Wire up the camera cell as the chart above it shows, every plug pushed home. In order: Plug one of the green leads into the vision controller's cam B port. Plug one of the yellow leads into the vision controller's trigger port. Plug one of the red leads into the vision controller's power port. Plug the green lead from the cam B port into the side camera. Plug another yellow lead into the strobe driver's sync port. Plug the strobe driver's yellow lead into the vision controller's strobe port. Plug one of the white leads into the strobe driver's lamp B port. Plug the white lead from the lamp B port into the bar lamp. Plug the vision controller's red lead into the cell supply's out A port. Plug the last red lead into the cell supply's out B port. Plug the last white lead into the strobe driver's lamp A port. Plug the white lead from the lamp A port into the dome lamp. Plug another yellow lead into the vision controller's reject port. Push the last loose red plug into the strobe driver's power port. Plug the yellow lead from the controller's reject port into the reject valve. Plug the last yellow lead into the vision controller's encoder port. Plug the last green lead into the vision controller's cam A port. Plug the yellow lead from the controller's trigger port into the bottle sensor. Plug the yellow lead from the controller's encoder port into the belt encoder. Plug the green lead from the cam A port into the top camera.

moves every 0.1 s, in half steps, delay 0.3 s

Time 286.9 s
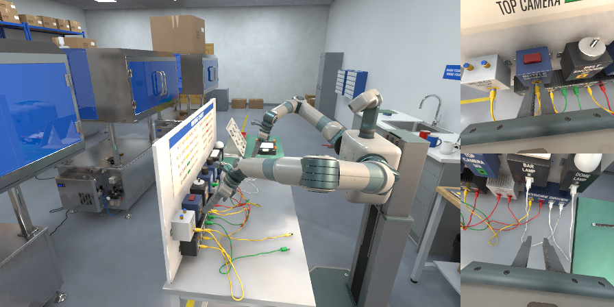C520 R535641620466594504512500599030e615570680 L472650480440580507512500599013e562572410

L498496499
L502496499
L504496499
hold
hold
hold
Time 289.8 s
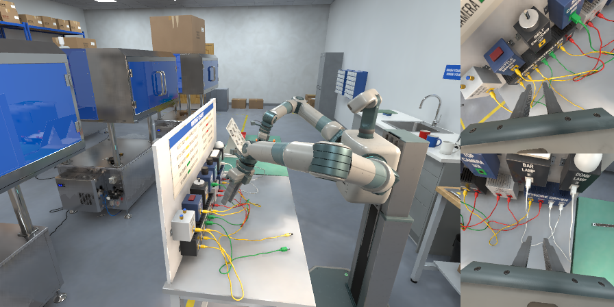C520 R535642620466594504512500599030e615570680 L497642484464593510566518573030e569562408

L604544522495594467500e476534510
L606546523499594466500
L606548523505594468500
L605552520512594468500
L605556518517592470500
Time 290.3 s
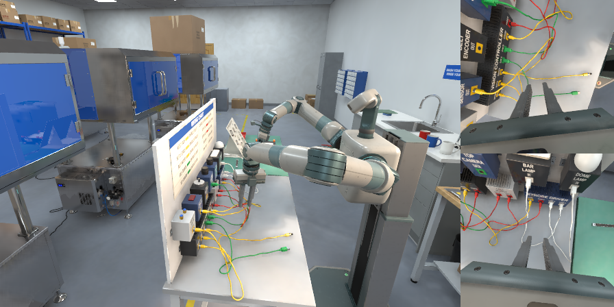C520 R535642620466594504512500599030e615570680 L517649489493599512598505518030e566566409

L603558520522592469500e471572506
L603562518528590469500e472574509
L603568520532588470500e471580512
L603574518538586470500e474590511
L599578519541582473500
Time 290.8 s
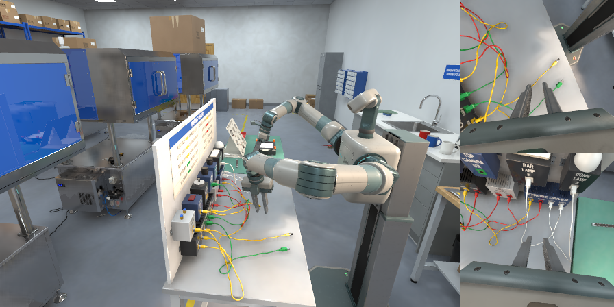C520 R535642620466594504512500599030e615570680 L538660494523596514588486455030e561578410

L593580517543574473500
L578572512538562478500
L558556509530544484500
L538536505520528489500
hold
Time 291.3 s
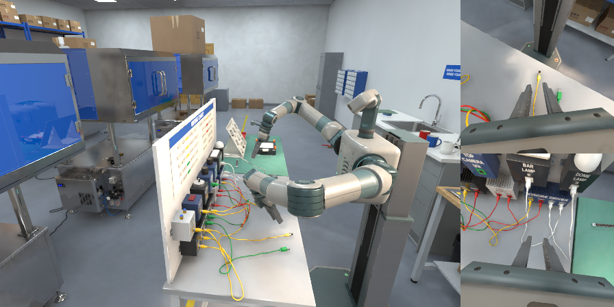C520 R535642620466594504512500599030e615570680 L557675498550585515545490411030e556595412

L510508501505506497500
hold
hold
hold
hold
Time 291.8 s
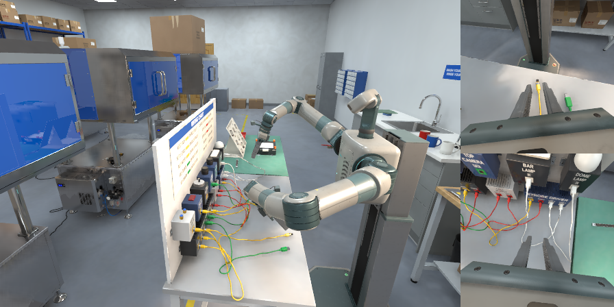C520 R535642620466594504512500599030e615570680 L565683499560579515525500403030e554605413

L508508500
L516522503
L526544504
L532560505e495532511
L528560504e495530511
L520550504
